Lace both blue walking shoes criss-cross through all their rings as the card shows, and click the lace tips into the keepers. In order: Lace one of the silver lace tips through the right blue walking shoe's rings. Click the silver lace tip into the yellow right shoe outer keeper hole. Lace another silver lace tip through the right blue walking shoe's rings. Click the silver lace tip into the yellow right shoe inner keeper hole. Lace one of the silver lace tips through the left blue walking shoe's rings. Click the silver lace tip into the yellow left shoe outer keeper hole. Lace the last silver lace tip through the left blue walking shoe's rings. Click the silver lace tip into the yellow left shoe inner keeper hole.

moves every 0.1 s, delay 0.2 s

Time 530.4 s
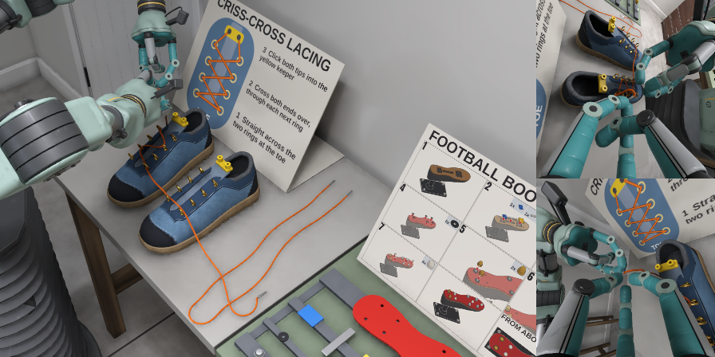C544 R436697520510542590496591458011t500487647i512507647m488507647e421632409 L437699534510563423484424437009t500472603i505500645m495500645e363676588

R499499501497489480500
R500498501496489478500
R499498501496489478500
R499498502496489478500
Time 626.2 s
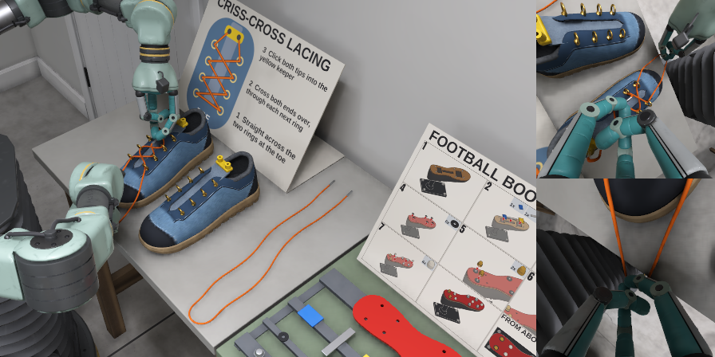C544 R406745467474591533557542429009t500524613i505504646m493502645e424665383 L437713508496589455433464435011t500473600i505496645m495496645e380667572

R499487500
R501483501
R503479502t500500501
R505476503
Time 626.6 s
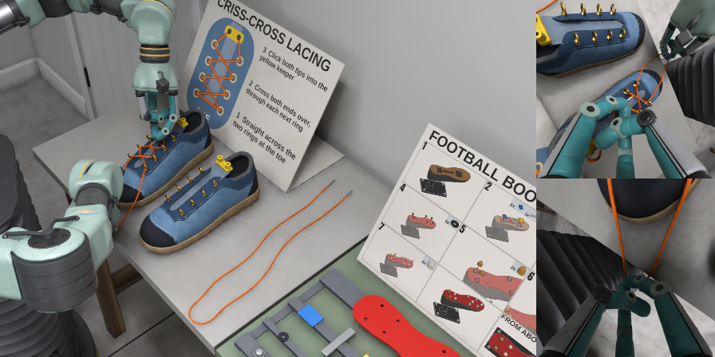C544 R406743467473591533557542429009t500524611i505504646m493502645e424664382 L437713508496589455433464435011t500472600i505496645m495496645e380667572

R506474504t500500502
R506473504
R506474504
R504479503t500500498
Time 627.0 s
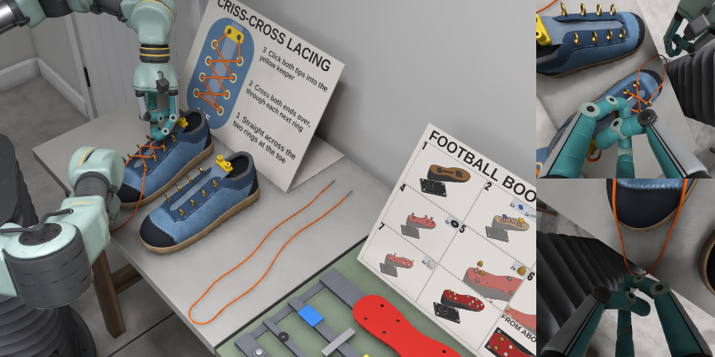C544 R408737468474591533557542429009t500524612i505504646m493502645e423660382 L437713508496589455433464435011t500472600i505496645m495496645e380667572

R503485502
R501491501
hold
hold
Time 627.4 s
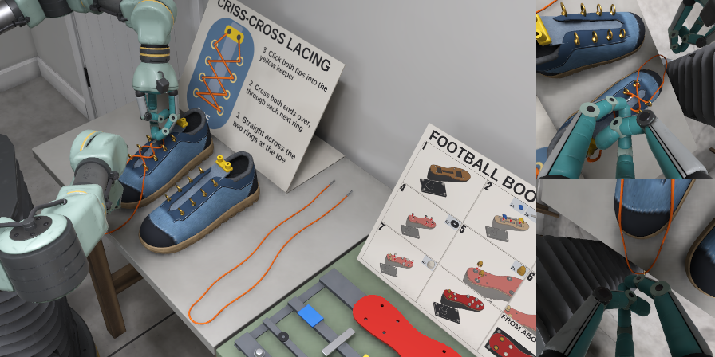C544 R410729469474591533557542429009t500524612i505504646m493502645e422657382 L437713508496589455433464435011t500472600i505496645m495496645e380667572

Rt500500501
hold
Rt500500502
hold
Rt500500499i498501499m499503501
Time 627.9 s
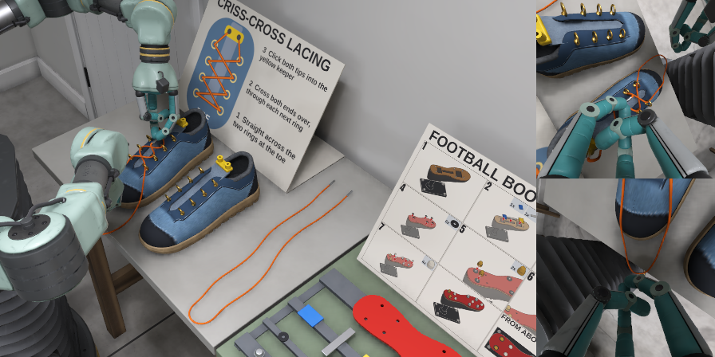C544 R410728469474591533557542429009t500524612i505504646m493502645e422657382 L437713508496589455433464435011t500472600i505496645m495496645e380667572

Ri505503500m495505502
Rt500500497i506503500
Rt500499499
hold
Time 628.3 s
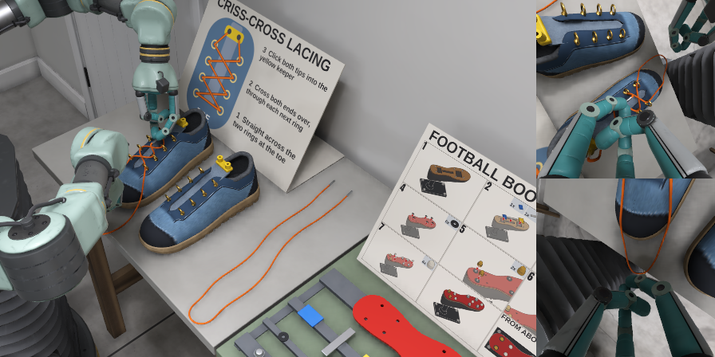C544 R410728469474591533557542429012t500524612i506505646m491504646e422657382 L437713508496589455433464435011t500473600i505496645m495496645e380667572

hold
Rt500500501
hold
Rt500500502
Rt500500502
Rt500500503
hold
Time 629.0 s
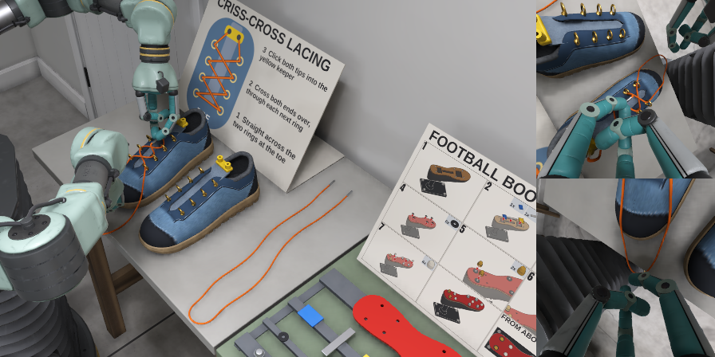C544 R410728469474591533557542429018t500524612i511507646m488506647e422657382 L437713508496589455433464435011t500472600i505496645m495496645e380667572

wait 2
R500495502500503500500
R502491505500506500500e499492504
R505484510499513499500
R509479515499520499500
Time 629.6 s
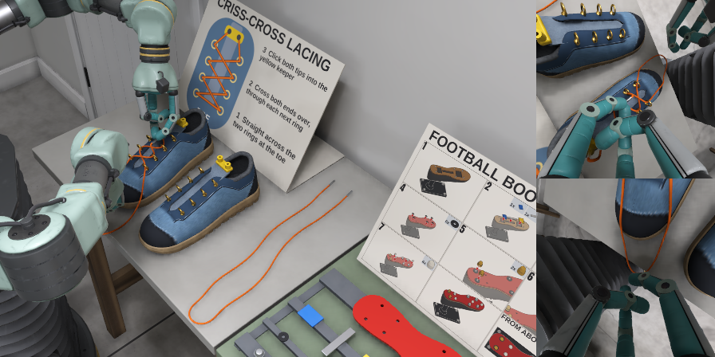C544 R410728469474591533556542429018t500524615i511507646m488506647e422657382 L437713508496589455433464435011t500472600i505496645m495496645e380667572

R512475521499527498500
R515473525500533498500
R517473528501536499500
R518475530502537500500
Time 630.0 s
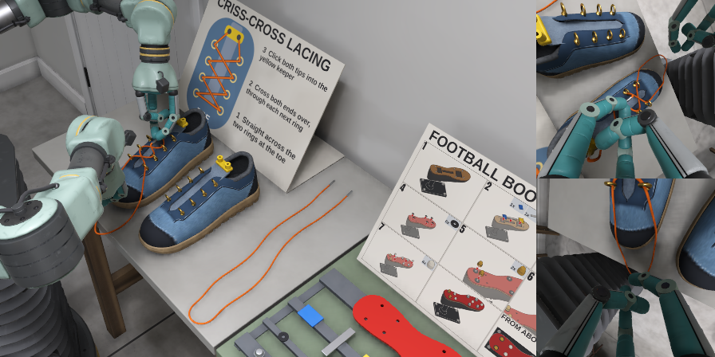C544 R413723472480591536545541421018t500524615i511507646m488506647e420651384 L437713508496589455433464435011t500472600i505496645m495496645e380666572

R519477531504537500500
R520480531505537500500
R520483531507537500500e497482526
R519486530509536501500e497484527
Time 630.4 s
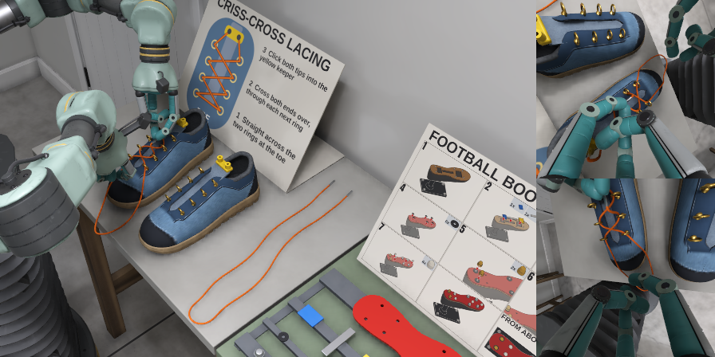C544 R420714483498591542506542410018t500524615i511507646m488507647e419643390 L437714508496589455433464435011t500472600i505496645m495496645e380667572

R517489528510535501500
R516492525510532502500
R513495521509526501500
R511497516507520501500
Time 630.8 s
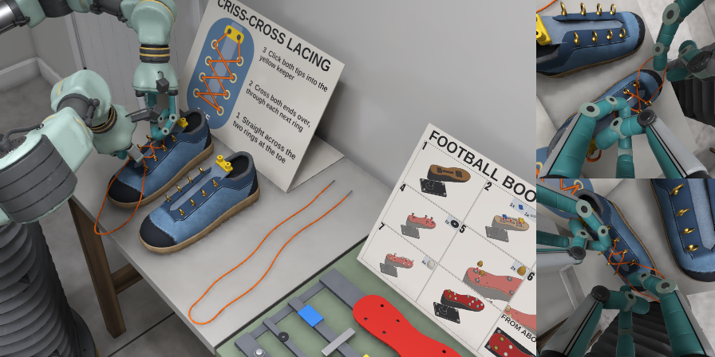C544 R427710492514588546473548417018t500524615i511507646m488507647e418637399 L437714508496589455433464435011t500472600i505496645m495496645e380667572

R507499511505513501500
R504499506503508500500
R501499503
hold
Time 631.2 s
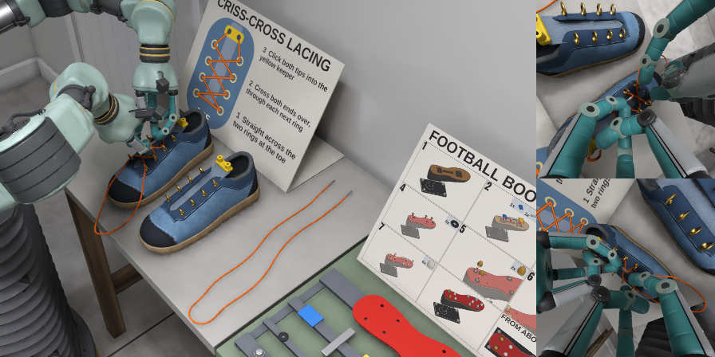C544 R433708500527583548449555434018t500524615i511507646m488507647e418636405 L437714508496589455433464435011t500473600i505496645m495496645e380667572

R499499500
hold
hold
hold
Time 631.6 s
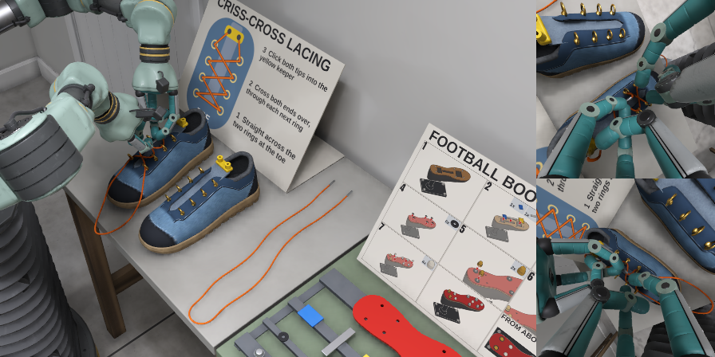C544 R433708500529583548447556436018t500524615i511507646m488507647e418636406 L437713508496589455433464435011t500472600i505496645m495496645e380667572

R500501501501500498500
R500504503501501496500
R501509506502502493500
R502511508503502492500
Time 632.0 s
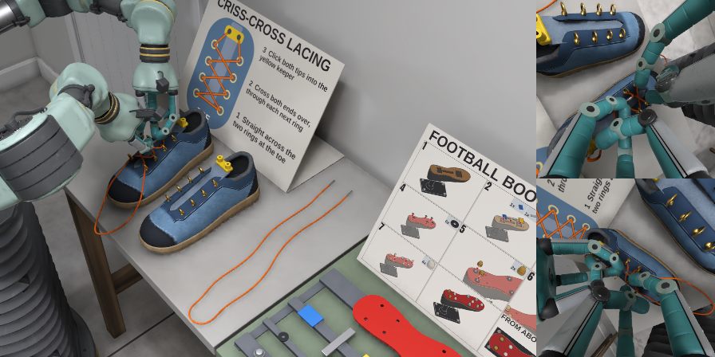C544 R433708500530582548447556436018t500524615i511507646m488507647e419636406 L437713508496589455433464435011t500472600i505496645m495496645e380667572

R502511508503502493500
R501510506
R501507504
R501504502501500499500
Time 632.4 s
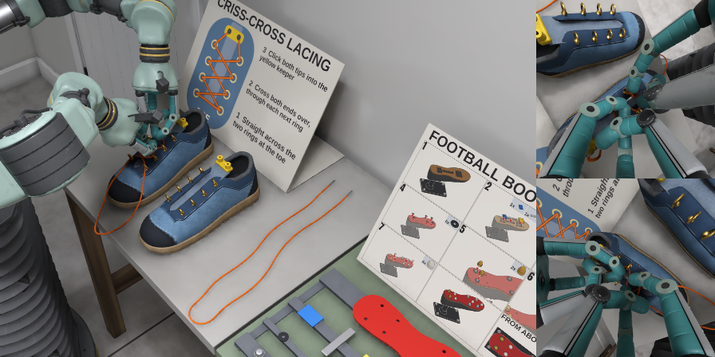C544 R434712503537579550451562439018t500524615i511507646m488507647e420638409 L437713508496589455433464435011t500472600i505496645m495496645e380667572

hold
hold
hold
hold
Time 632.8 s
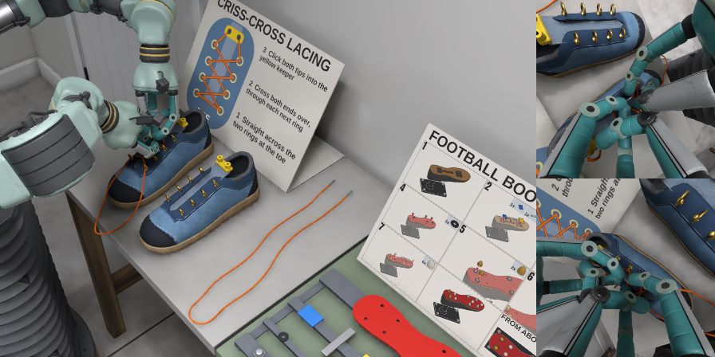C544 R435714504538577551452563440018t500524615i511507646m488507647e421640411 L437713508496589455433464435011t500472600i505496645m495496645e380667572

Ri491494497m508496497
Rm510495496
hold
Ri492495495m509496495
Ri488494493m512494493
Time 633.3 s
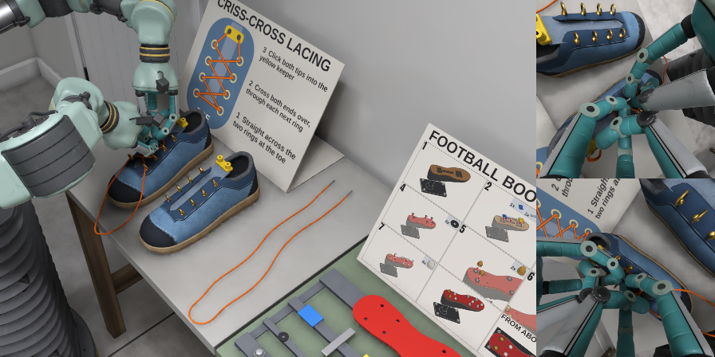C544 R435714504538577551452564440011t500524615i507504645m492504646e421640410 L437713508496589455433464435011t500473600i505496645m495495645e380667572

Ri485494490m515494490
Rt500500497i483495489m516494489
Rt500500496i482497489m517496489
Ri481499489m518497489
hold
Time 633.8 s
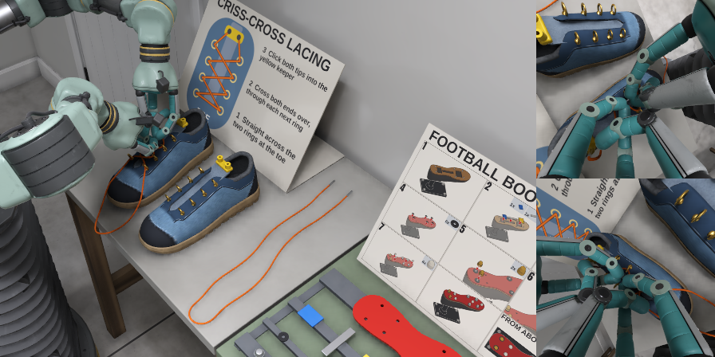C544 R435714504538577551452563440007t500524615i506501644m495501644e421640410 L437713508496589455433464435011t500472600i505496645m495495645e380666572

hold
hold
hold
Lt500500499i507496501m492495501
Li509495501
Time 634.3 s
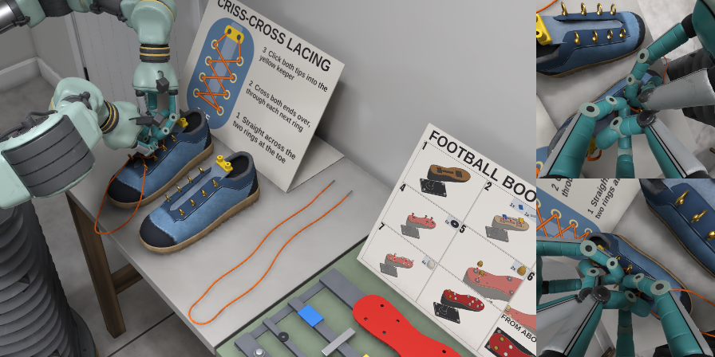C544 R435714504538577551452563440007t500524611i505501644m495502644e421640410 L437713508496589455433464435011t500472600i505496645m495495645e380666572

Li509496500m491496500
Lt500500501i509496501m493497501
Li502500502m498500502
Lt500499502i499501502m501502502
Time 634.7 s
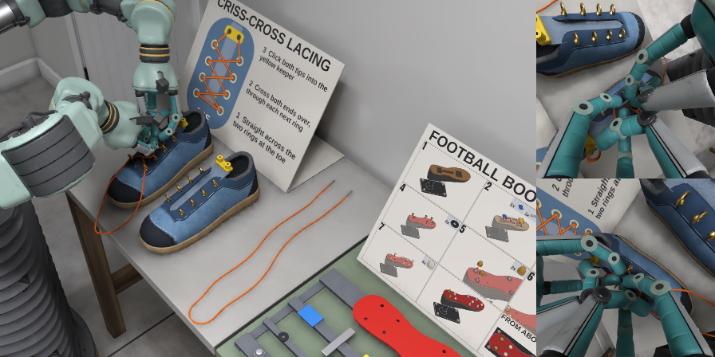C544 R435714504538577551452564440007t500524611i505501644m495502644e421640410 L437714508496589455433464435023t500472599i512492645m488491645e380667572

Lt500499502i497502501
Li497502500m502502500
Lt500500501
Lm501501500
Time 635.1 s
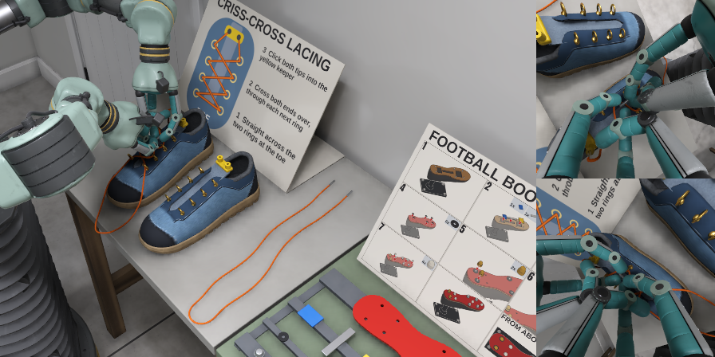C544 R435714504538577551452564440007t500524611i505501644m495502644e421640410 L437714508496589455433464435024t500472601i513492647m487492647e380667572

hold
hold
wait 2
R496499501497499501500 L500496501
R492500504495498504500e496492512 L501493504
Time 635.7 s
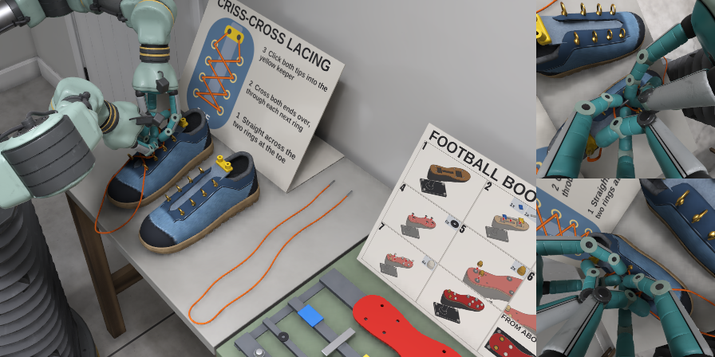C544 R435714504538577551452564440007t500524611i505501644m495502644e421640410 L437713508496589455433464435021t500472602i512493647m488493647e380667572

R487501508490496507500e494488520 L499491511500501499500
R483501511488494509500e493489526 L496492518499502498500
R482502512488494509500 L491495525499503497500t500500498
R484504512491496507500 L488499528498504496500
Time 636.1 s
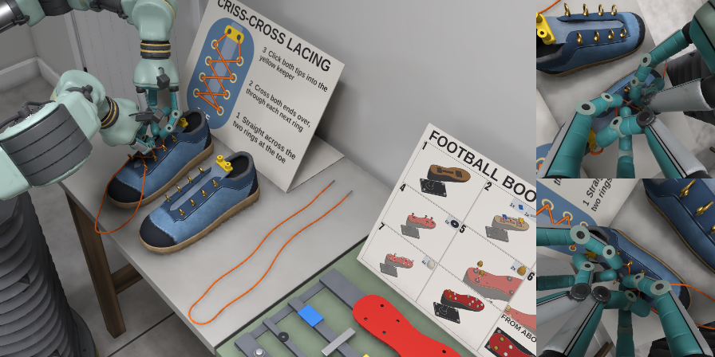C544 R433715505533582546450557434007t500524611i505501644m495502644e420638413 L438712510496589455433464435021t500472602i512493647m488493647e380666572

R488505509 L488501524498504496500
R493504506498499502500 L490501518498503497500
L494500509t500500501
L497499504500501499500
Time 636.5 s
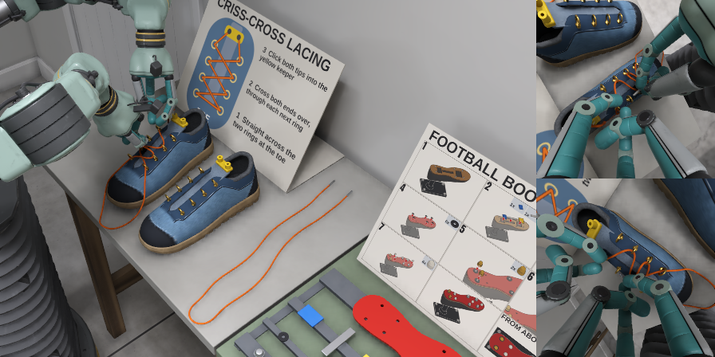C544 R428716509525588539450547427007t500524611i505501644m495502644e418636421 L435712518498588453429465438021t500472600i512493647m488493647e375666579

Lt500500502
R499499499
hold
hold
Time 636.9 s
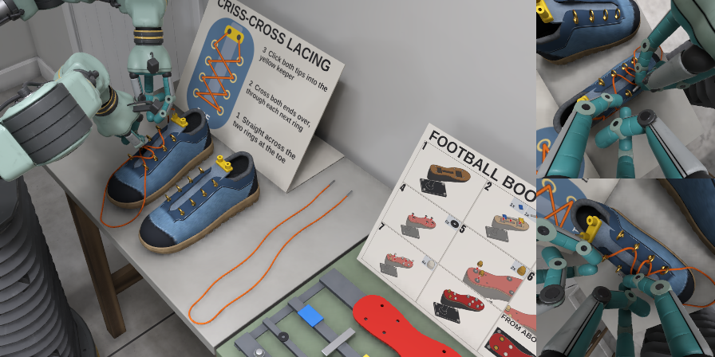C544 R427717510524589539450546427007t500524611i505501644m495502644e419636422 L434712520498588452428466440021t500472602i512493647m488493647e373667581

Lt500500498
hold
R499499499
hold
R499499498 L499498498
Lt500500501
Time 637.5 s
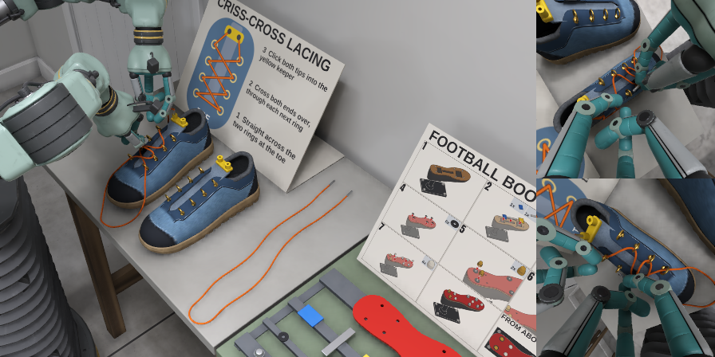C544 R427717510524589539450546427007t500524611i505501644m495502644e419636422 L434712521498588452428466440021t500472601i512493647m488493647e373667581

Lt500500502
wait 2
R499500500497498497500 L501500499499502504500
R499500500494497493500 L502501500498503508500t500500498
R499501501492495490500 L503503500497504512500
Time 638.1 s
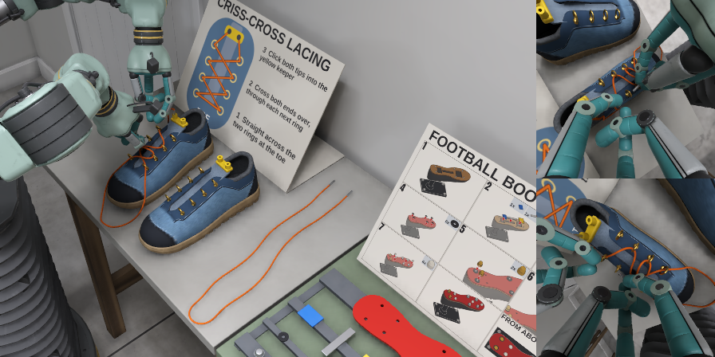C544 R427717509524589539450546427007t500524611i505501644m495502644e419636422 L434712520498588452428466440021t500472603i512493647m488493647e373667581

R500502501491494489500 L503503500496504512500
R500503501493495491500 L502502499497503509500
R501503501
L499499499t500500501
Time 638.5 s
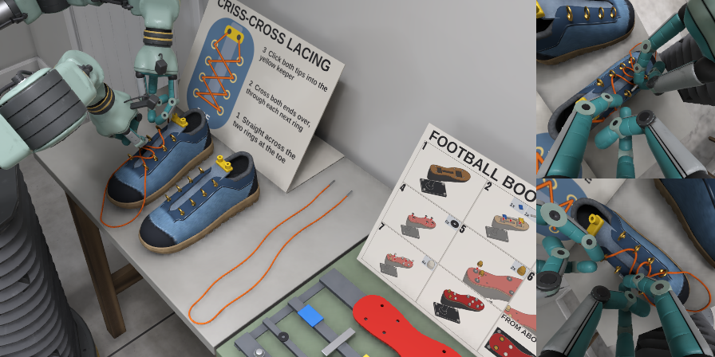C544 R428718510530589533457544421007t500524611i505501644m495502644e416633427 L435713521487586450430456444021t500472601i512493647m488493647e377667576

Lt500500502
hold
hold
R500499500
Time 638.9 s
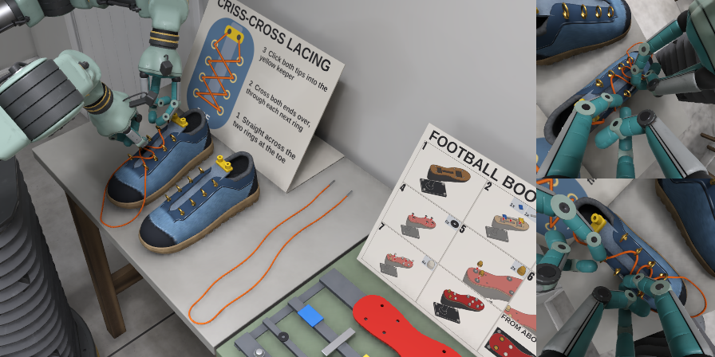C544 R428719510534589531462543418007t500524611i505501644m495502644e415632430 L435713521482584449431453446021t500471601i512493647m488493647e379667574

R501498501 Lt500500498
R501498502
R502498503501500499500
R502500503503501498500
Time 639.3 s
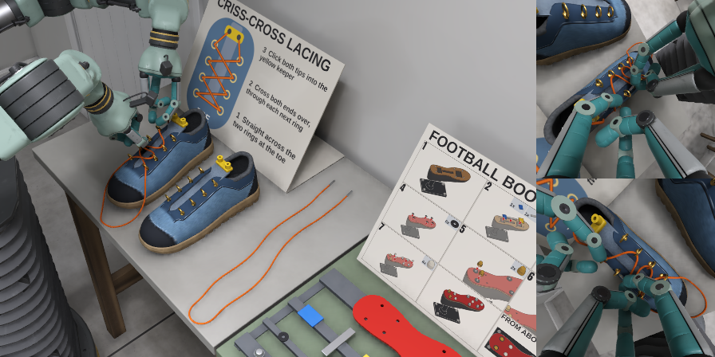C544 R428719510534589531462543418007t500524611i505501644m495502644e415632431 L435713521482584449431453446021t500472602i512493647m488493647e379667574

R501500502507503496500
R500501501511504494500 Lt500500501
R499501500514506492500 Lt500500502
R498502500516506491500
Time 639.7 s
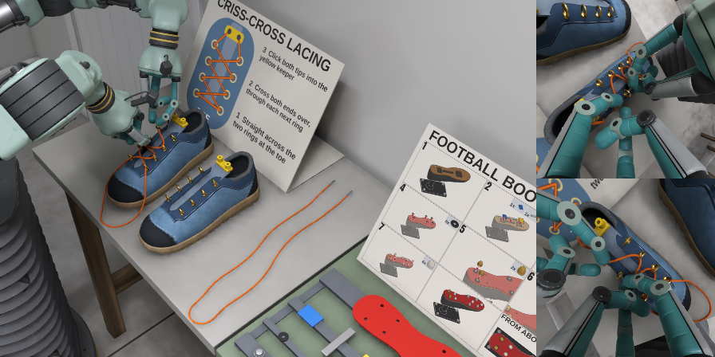C544 R429719512535588532462545419007t500524611i505501644m495502644e415633431 L435713521483584449431453445021t500472600i512493647m488493647e379667574

R498501500516507491500
R498501500515506492500e507511501
R498500500512505493500 Lt500500498
R498499500508503495500 Lt500501498
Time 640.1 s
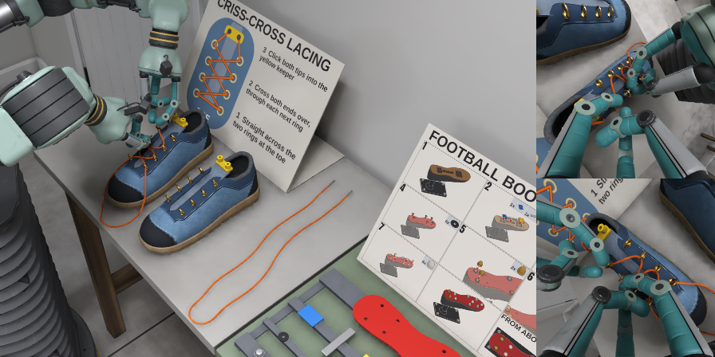C544 R430720512545579542461560430007t500524611i505501644m495502644e417635430 L435713521483584449431453445021t500472602i512493647m488493647e379667574

hold
R499498500
hold
Lt500499501
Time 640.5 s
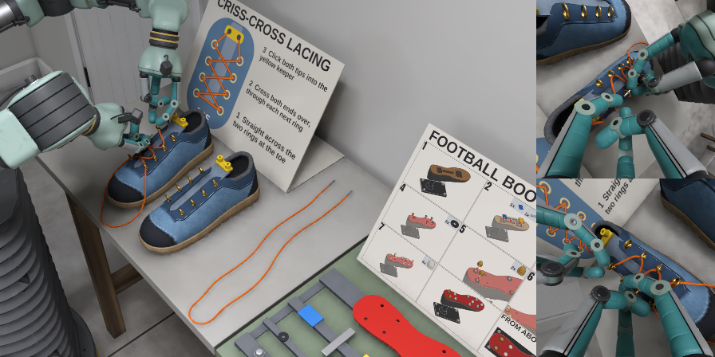C544 R429720513553569549463571440007t500524611i505501644m495502644e418637430 L435713521483584449431453445021t500472600i512493647m488493647e379667574

hold
Lt500499502
Lt500500501
hold
Lt500501498
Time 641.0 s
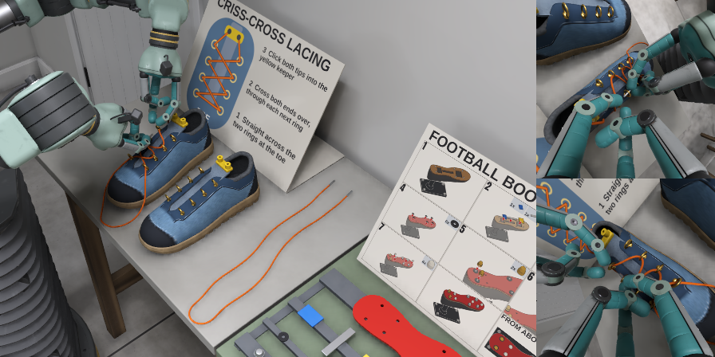C544 R430720513553569549463571441007t500524611i505501645m495502644e418637431 L435713521482584449431453445021t500471602i512493647m488493647e379667574

hold
R499498500
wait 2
Lt500499501
R499498499
Lt500499502
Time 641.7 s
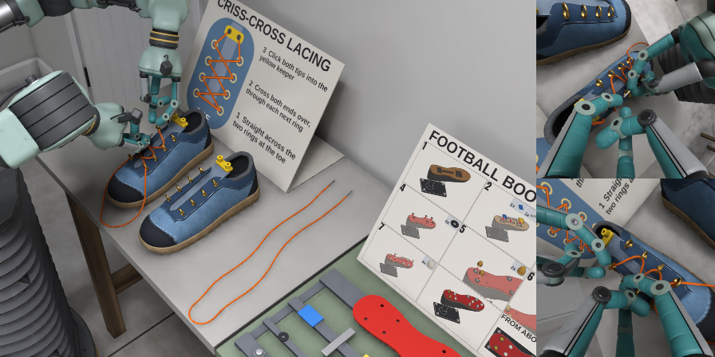C544 R430720513553569549463571441007t500524611i505502645m495502644e418637431 L435713521482584449431453445021t500472600i512493647m488493647e379667574

L498500498t500500501
L496503496500501500500
L495507494t500501498
L493510492
L494510492
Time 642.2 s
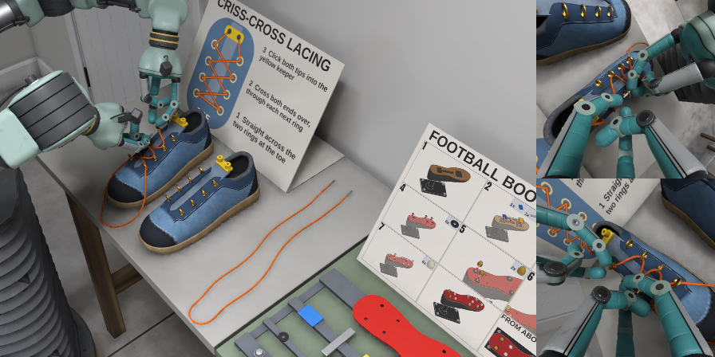C544 R429720513553569549463571441007t500524611i505502645m495502644e418637431 L435713520482584449431453445021t500472603i512493647m488493647e379668575

L495509493
L497508494
L497506495t500499501
L498504496
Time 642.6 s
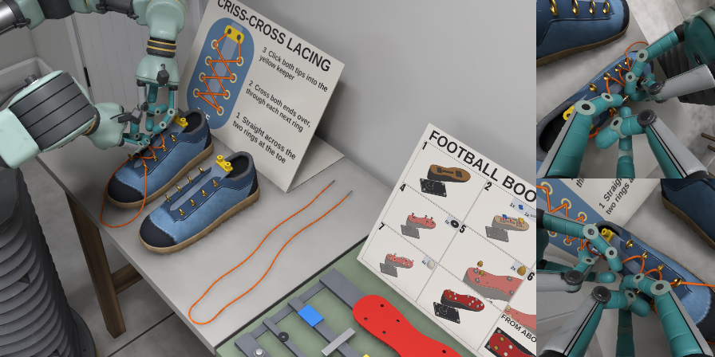C544 R430720513553569549463571441007t500524611i505502645m495502644e418637431 L433717518482584449430453446021t500472600i512493647m488493647e378670575

Lt500499502
Lt500500501
hold
Lt500501498
